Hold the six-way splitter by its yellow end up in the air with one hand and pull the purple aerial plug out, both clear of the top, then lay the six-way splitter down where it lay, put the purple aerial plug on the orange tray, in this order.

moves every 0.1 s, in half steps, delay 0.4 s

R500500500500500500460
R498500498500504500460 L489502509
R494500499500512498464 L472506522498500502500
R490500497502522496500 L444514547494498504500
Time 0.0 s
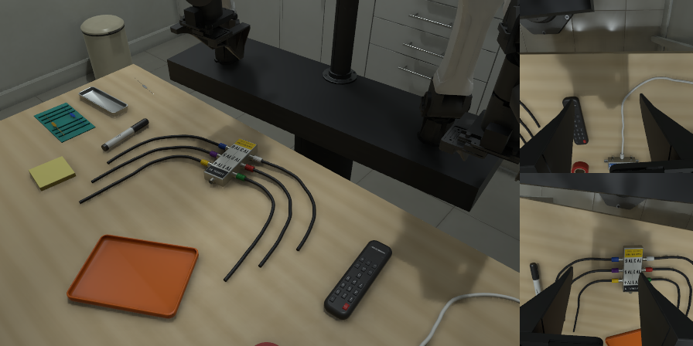C541 R485614477500600500578500438075 L592619386501600500578499438075

R486502495501532494500 L414522570491494507500
R483500493503540490500 L387530590487490509500
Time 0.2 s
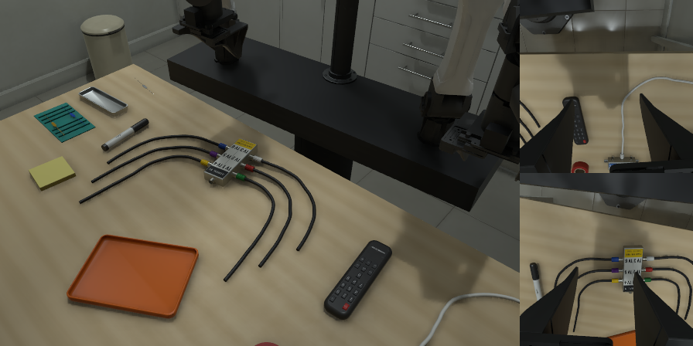C541 R485614477500600500578500438052 L592619386501600500578499438075

R483500491503550488500 L370536599485486511500
R481500490505558486500 L360540604483482513500
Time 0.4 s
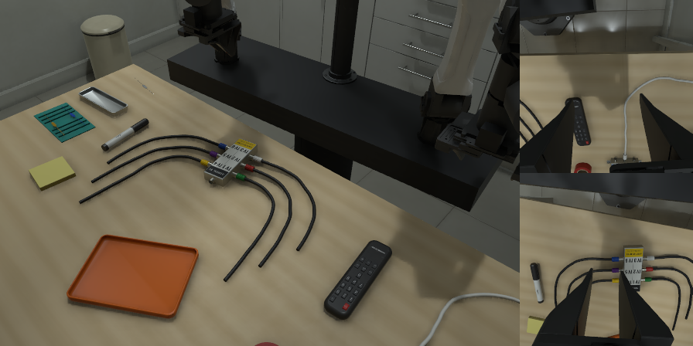C541 R484614477500600500576500435027 L589620389501600500577500436075

R479500488505564484500 L357542607481478516500
R479500486504568482500 L355540607481474516500
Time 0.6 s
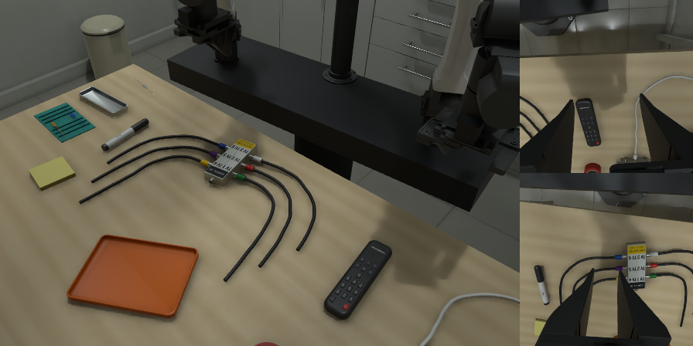C541 R483614476500600500572500431027 L584621394500600499576499435075

R479500484506568481500 L352538605479472516500
R481498484506570481500 L350536603479470516500
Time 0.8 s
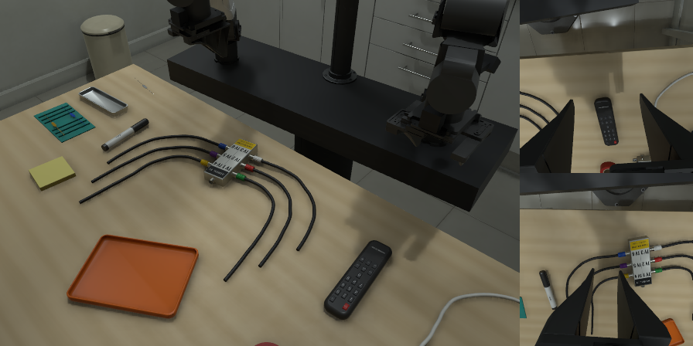C541 R481614476503600500564498424027 L575624402498600497575499433075

R481498484506570481500 L348536603479470516500
R479496484506570481500 L346538603479470518500
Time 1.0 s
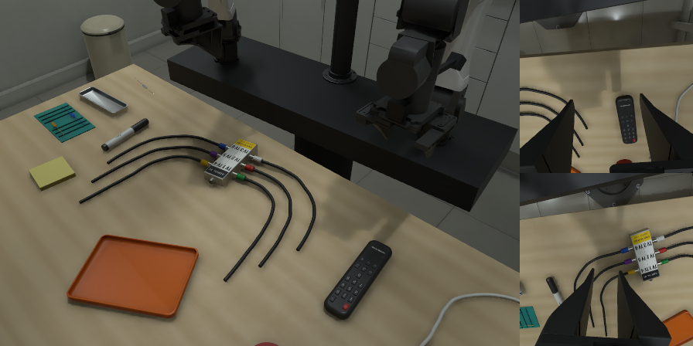C541 R479614475506600500552497415027 L564627411495600494574499433075

R479496484506572479500 L344538602479470518500
R476494482506572479500 L342536602480470520500
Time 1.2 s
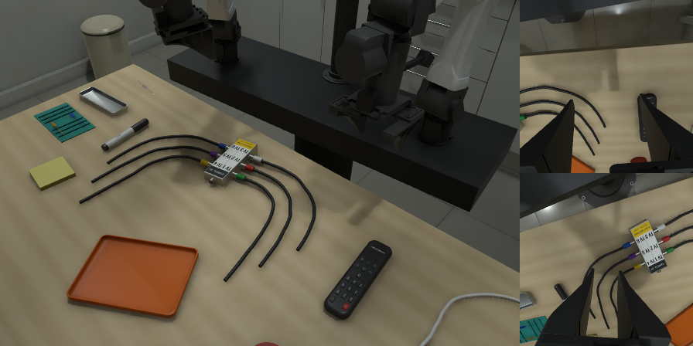C541 R476614474509600500538496408027 L554630420493599491575499433075

R476494482508572479500 L342536602480472522500
R476494482508570479500 L344538604482474522500
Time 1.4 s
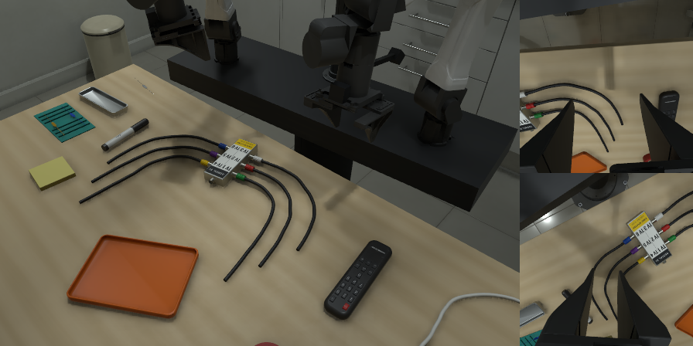C541 R473614473513599499519496402027 L541633431491599486576498435075

R477496484508568479500 L351538607482474522500
R481496486508562479500 L360542598484478519500
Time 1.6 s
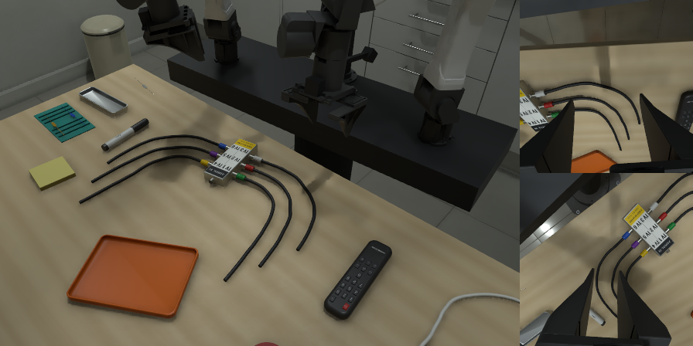C541 R471614472517599498502497400027 L531636440489598482578497437075

R483498487506556481500 L374550581485480517500
R487496487505548484500 L402556549487482513500
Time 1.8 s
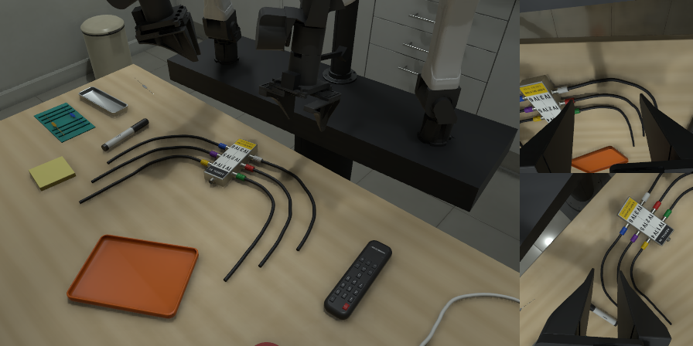C541 R469614471519598496490498401027 L522638446487597479579497439075

R487496489505542486500 L433560516
R491496489503532490500 L459548493
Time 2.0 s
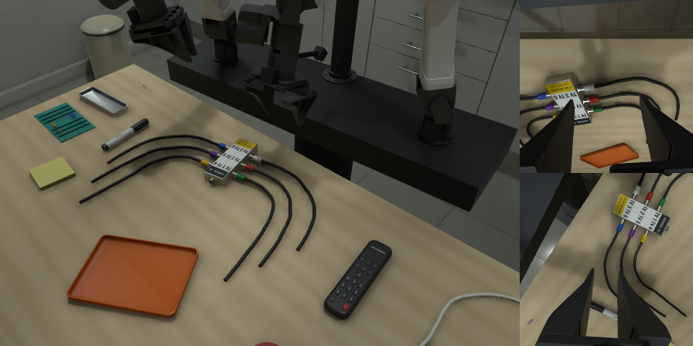C541 R466614470523597495471501404027 L509642457483595474581499442075

R495496490501522492500
hold
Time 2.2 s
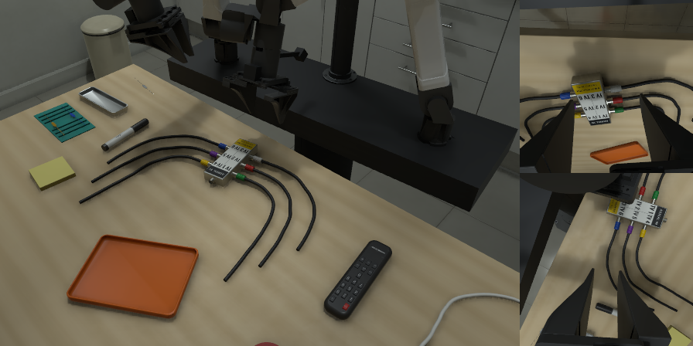C541 R465614470525597494463504407027 L503645462482594472583499444075

hold
L490506495
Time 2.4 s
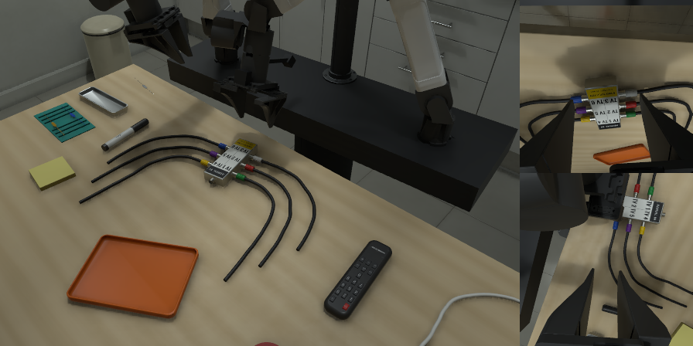C541 R464614469527596492454506411027 L498650464482593469584499446075

R502498496498504498500 L483518483498498504500
L471532470499498506500
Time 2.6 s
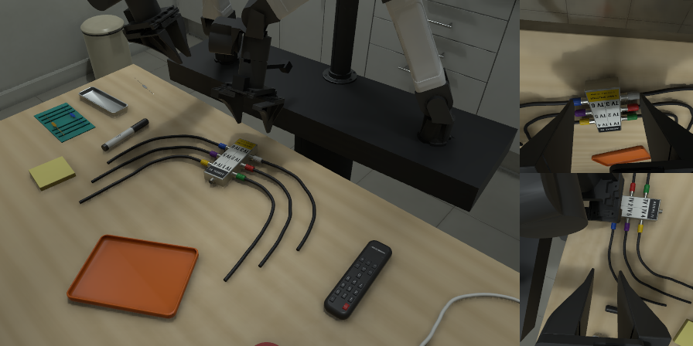C541 R463614469528596492450507414027 L497652463481593468585499447075

L467548467
L467554469
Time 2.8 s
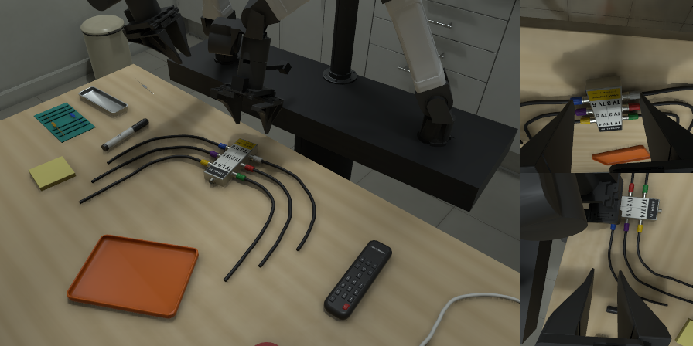C541 R463613469529595491449508414027 L496652463481593468585500448075

L472552480
L477542486499504506491
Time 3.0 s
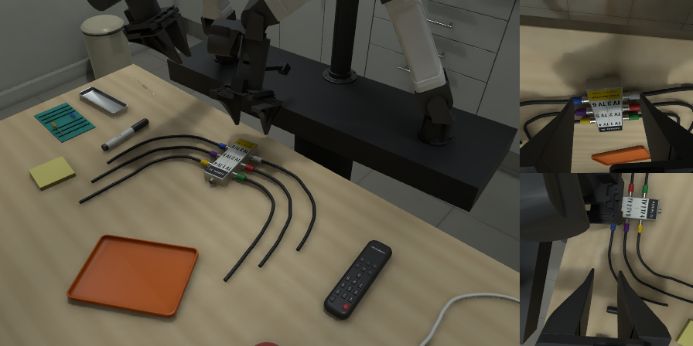C541 R463614469529595491449508415027 L496654461481593468586500449075

L481528494
L486516495
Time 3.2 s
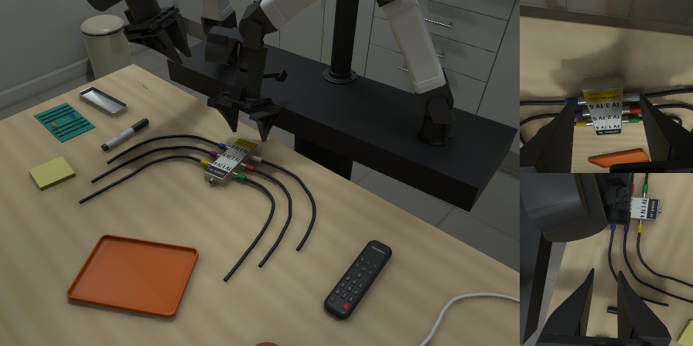C541 R463614469529595491448508415027 L494658458481593467586500450075

hold
hold
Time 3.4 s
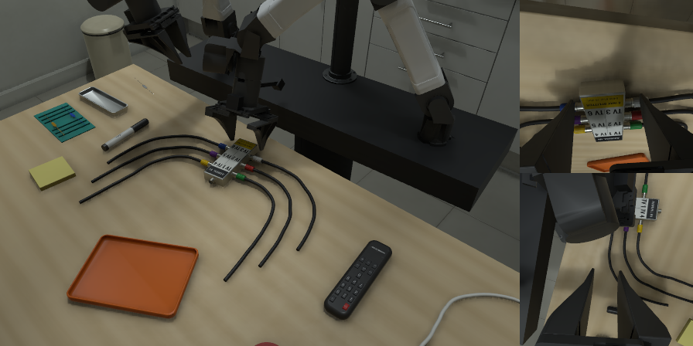C541 R463614469529595491448508415027 L493661457480592467586500449068

hold
L498504498498502502460
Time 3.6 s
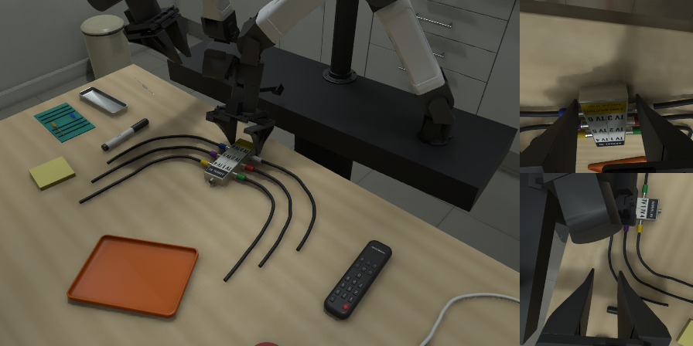C541 R463614469529595491448508415027 L492663457480592467586501449066

L498504498498502500460
L498504498498502500460
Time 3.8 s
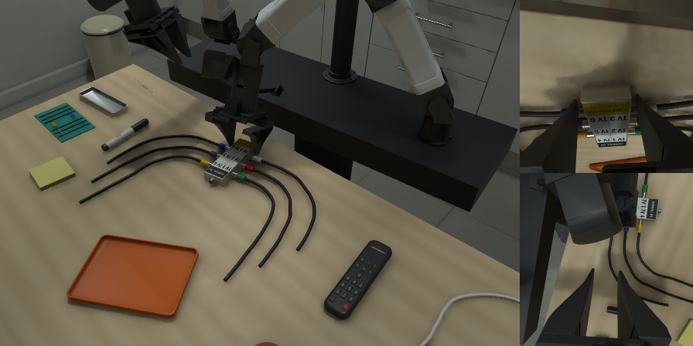C541 R463614469529595491448508415027 L491663457479592467586502449066

L496502498498500502490
L496502498498500502490
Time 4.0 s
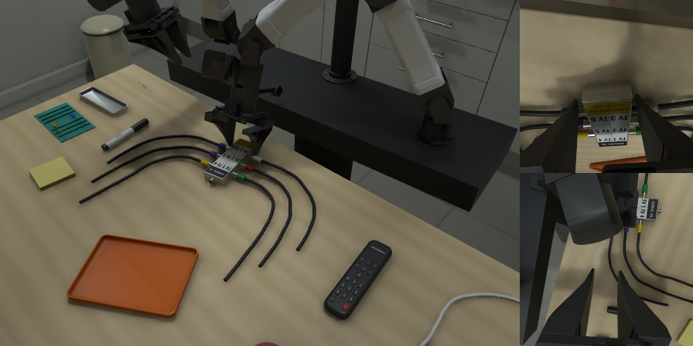C541 R463614469529595491448508415027 L491663457478592467586502449061

L496502498498500502490
hold
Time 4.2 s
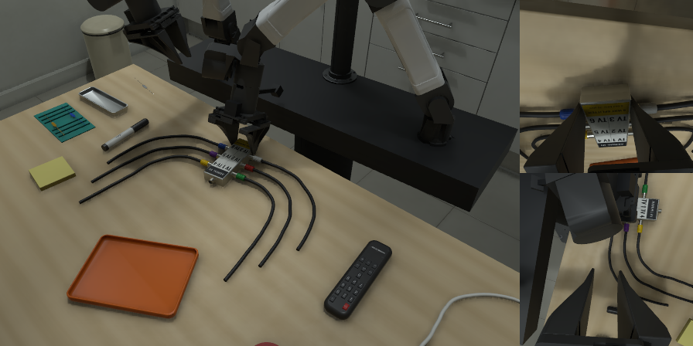C541 R463614469529595491448508415027 L491663457478592467586502449049

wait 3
R502498496 L498486496
R503502492500502498500 L498466498
R510512479502502496500 L498434498
R517526462507502493500 L498404498
R525550438511502489500 L500392498
R531570419515504487500 L506396497496500500500
R535580413517506487500 L512414495496500498500
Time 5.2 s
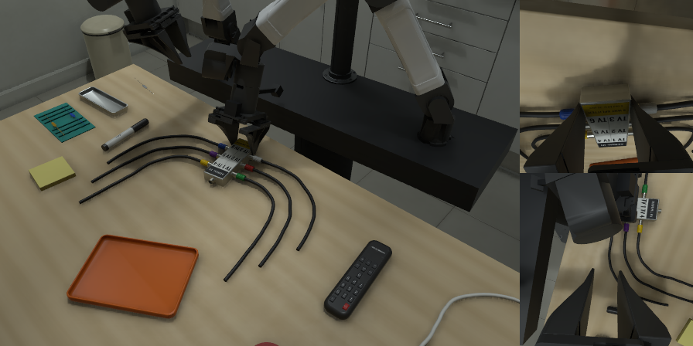C541 R464614468529595491448508415027 L491662457478592467586502448050

R537580417515506489500 L512432495
R532566431511506491500 L509454493
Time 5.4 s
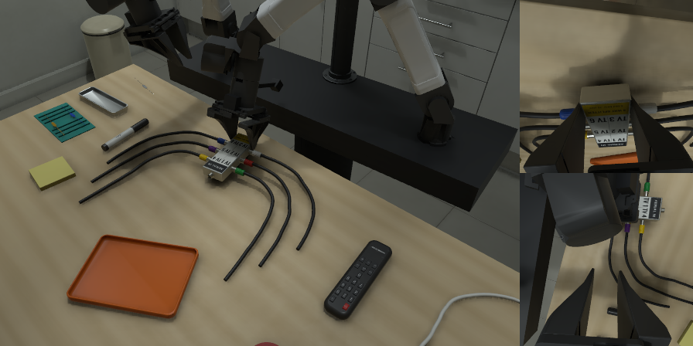C541 R465615467530595493449510415027 L491657457477592468586503448050

R528550447509506493500
R517530466
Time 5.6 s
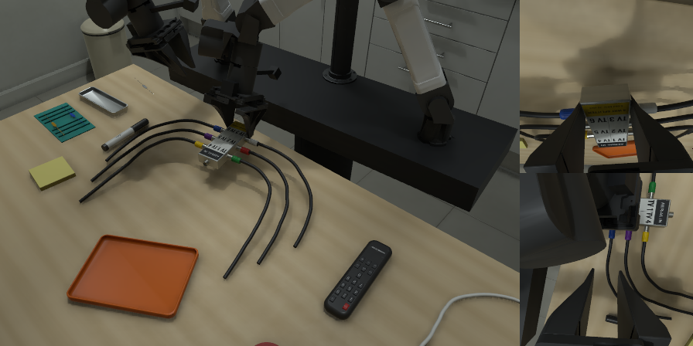C541 R467620463533595498450515415027 L490649457475591468585505448050

R510514479
hold
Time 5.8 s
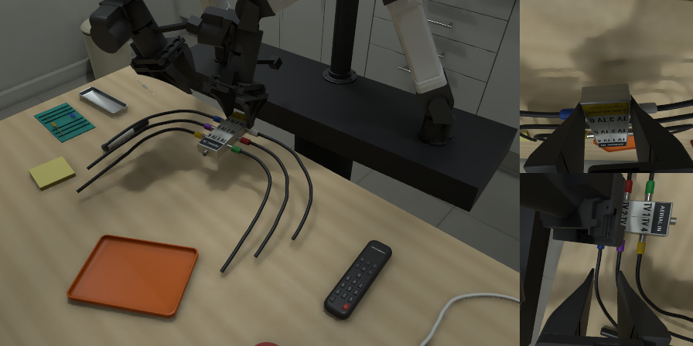C541 R469626457535594503451521416027 L490644457476592468585504448050

hold
hold
